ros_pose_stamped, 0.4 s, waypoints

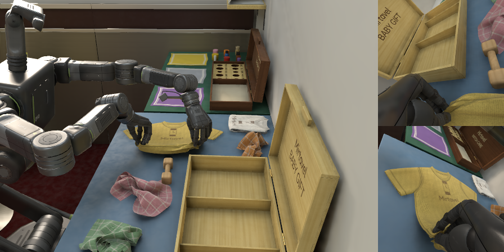R 469 -27 864, 0 0 -100, 55 83 0, 0, tips 13 46 124, 23 56 127, 1 52 127, -12 47 122, -27 49 109. L 687 -28 865, 0 0 -100, -52 85 0, 0, tips 17 -36 125, 21 -51 126, 5 -49 126, -12 -47 122, -27 -49 109. Base. Camera 742 -1209 1561, -6 88 -47, 100 6 -1
right_pose: {position: {x: 0.4693, y: -0.0266, z: 0.8643}, orientation: {x: -0.290, y: -0.957, z: 0.000, w: 0.001}}
right_gripper: {position: 0.0000}
right_thumb: {thumb_x: 0.0131, thumb_y: 0.0460, thumb_z: 0.1239}
right_index: {index_x: 0.0225, index_y: 0.0559, index_z: 0.1266}
right_middle: {middle_x: 0.0009, middle_y: 0.0518, middle_z: 0.1270}
right_ring: {ring_x: -0.0124, ring_y: 0.0473, ring_z: 0.1220}
right_little: {little_x: -0.0272, little_y: 0.0489, little_z: 0.1093}
left_pose: {position: {x: 0.6872, y: -0.0282, z: 0.8651}, orientation: {x: -0.270, y: 0.963, z: 0.002, w: 0.002}}
left_gripper: {position: 0.0000}
left_thumb: {thumb_x: 0.0167, thumb_y: -0.0361, thumb_z: 0.1248}
left_index: {index_x: 0.0210, index_y: -0.0509, index_z: 0.1258}
left_middle: {middle_x: 0.0046, middle_y: -0.0488, middle_z: 0.1258}
left_ring: {ring_x: -0.0124, ring_y: -0.0468, ring_z: 0.1219}
left_little: {little_x: -0.0272, little_y: -0.0493, little_z: 0.1093}
base: {forward: 0.0000, left: 0.0000, turn_left: 0.000}

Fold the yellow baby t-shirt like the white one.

right_pose: {position: {x: 0.4690, y: -0.0187, z: 0.9209}, orientation: {x: -0.294, y: -0.956, z: 0.001, w: 0.005}}
right_gripper: {position: 0.0006}
right_thumb: {thumb_x: 0.0190, thumb_y: 0.0763, thumb_z: 0.1081}
right_index: {index_x: 0.0192, index_y: 0.0349, index_z: 0.1172}
right_middle: {middle_x: 0.0053, middle_y: 0.0390, middle_z: 0.1195}
right_ring: {ring_x: -0.0124, ring_y: 0.0472, ring_z: 0.1220}
right_little: {little_x: -0.0271, little_y: 0.0489, little_z: 0.1093}
left_pose: {position: {x: 0.6871, y: -0.0205, z: 0.9211}, orientation: {x: -0.270, y: 0.963, z: 0.000, w: 0.011}}
left_thumb: {thumb_x: 0.0198, thumb_y: -0.0708, thumb_z: 0.1079}
left_index: {index_x: 0.0191, index_y: -0.0323, index_z: 0.1166}
left_middle: {middle_x: 0.0049, middle_y: -0.0381, middle_z: 0.1199}
left_ring: {ring_x: -0.0124, ring_y: -0.0467, ring_z: 0.1219}
left_little: {little_x: -0.0271, little_y: -0.0492, little_z: 0.1093}
base: {forward: -0.0001, left: -0.0002, turn_left: 0.000}
